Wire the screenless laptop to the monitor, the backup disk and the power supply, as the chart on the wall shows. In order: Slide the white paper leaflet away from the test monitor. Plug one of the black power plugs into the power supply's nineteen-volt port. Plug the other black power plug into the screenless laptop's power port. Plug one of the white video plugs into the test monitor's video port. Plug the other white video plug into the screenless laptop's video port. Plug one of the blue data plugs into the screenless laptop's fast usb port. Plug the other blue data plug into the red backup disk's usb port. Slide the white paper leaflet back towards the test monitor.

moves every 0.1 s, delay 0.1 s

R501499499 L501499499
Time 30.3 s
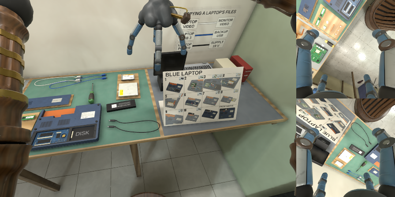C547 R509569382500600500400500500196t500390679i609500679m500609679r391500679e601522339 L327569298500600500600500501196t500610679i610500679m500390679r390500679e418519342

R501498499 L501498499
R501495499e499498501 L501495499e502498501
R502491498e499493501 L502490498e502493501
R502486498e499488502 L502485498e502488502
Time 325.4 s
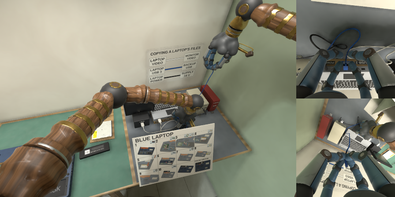C547 R585605409488599512401488499007t500488675i509500674m503514677r487497676e647551312 L555701385491597523451516414033t500526679i524500678m501473679r472501680e465598346

Lm500501499
Lm500501499
hold
hold
R498504498499495501500 L499491498t500505500i506500500m500495500r495500500
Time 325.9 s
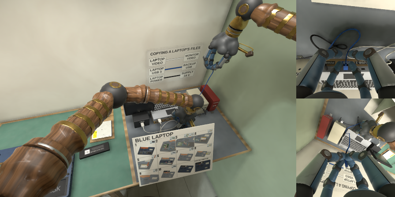C547 R585605409488599512401488499007t500488675i509500674m503514677r487497676e647551312 L555700385491597523451516414034t500527679i526500679m500473679r473500679e465598346

R497511497499490502500 L499482499499500500500
R496517497498485504500 L499471502494500498500e496487505
R496521496498482505500 L498462505488500496500i502500500e491485506
R495523496498480506500 L496454508485500494500e491485507
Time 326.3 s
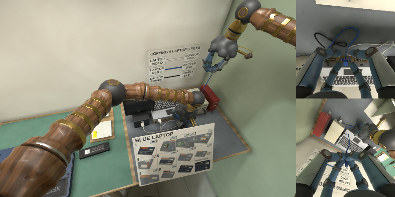C547 R584609409483598508402484485007t500488675i509500674m503514677r487497676e647555313 L555693385493598520451514414043t500531679i531500679m500469679r469500679e463594348

R495523495499480506500 L495448511485500494500e490484505
R495523495499481507500 L495442510491502494500e488480506
R496523495500481507500 L495441507500505493500e478476507
R496521495500482507500 L494449501508509488500e460483507
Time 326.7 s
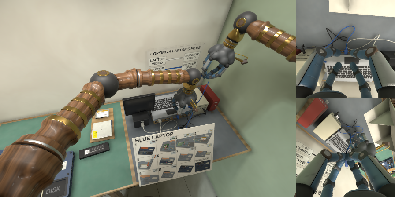C547 R582620407472596499413474458007t500488675i509500674m503514677r487497676e647566314 L554672389501600502450503413044t500532679i532500679m500468679r468500679e456586351

R496519495500484507500 L493458496513513484500e446492504
R495520496501483507500 L493460493516516481500e442496501
R495522496502482508500 L494458492519518480500
R495523495502482509500e491522507 L494457491521518480500
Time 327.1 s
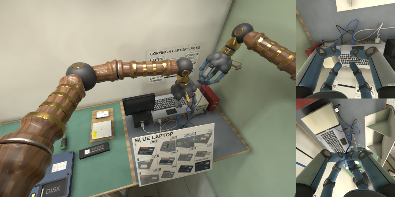C547 R580629405463593490431466436007t500488675i509500674m503514677r487497676e646576315 L553651389525595518439530426044t500532679i532500679m500468679r468500679e433580353

R496523495502482509500 L494456491523517480500
R497524496503482509500 L501466495523514482500
R496524496503482510500 L510481502520511485500
R496521496503485509500 L519499508514508490500
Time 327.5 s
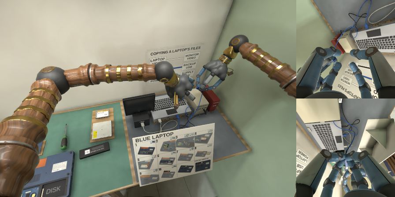C547 R579640403454587482457460419007t500488675i509500674m503514677r487497676e643586317 L553633387555575537438567459044t500532679i532500679m500468679r468500679e411583349

R497517497503489507500 L522514513e514517500
R498509498502493505500 L518516510e517511502
R499502498501497502500 L508508503e509506501
Le502503500
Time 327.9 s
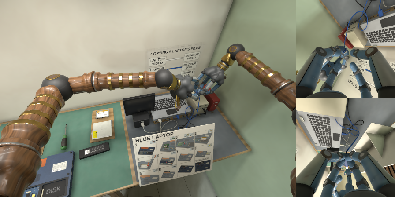C547 R578648402448582476477459412007t500488675i509500674m503514677r487497676e640594317 L562636392564565541441576472044t500532679i532500679m500468679r468500679e413590347

hold
hold
hold
L500500500
